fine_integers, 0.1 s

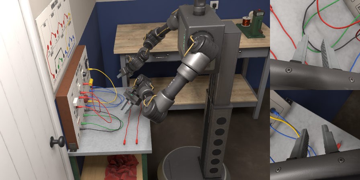R 517 -273 136, 60 -41 -68, -68 -72 -16, 27. L 483 104 114, 60 32 -73, 63 -76 19, 27. Base. Camera 369 1450 1128, 2 -84 -54, -100 0 -5
51742,-27345,13620,25206,-10994,11724,2731,48342,10377,11426,-26508,-10635,-11146,2667,0,0,0

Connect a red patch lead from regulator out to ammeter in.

49766,-27245,11534,24265,-11921,10657,2731,48090,15949,10813,-25310,-11555,-10628,2666,-2,0,3
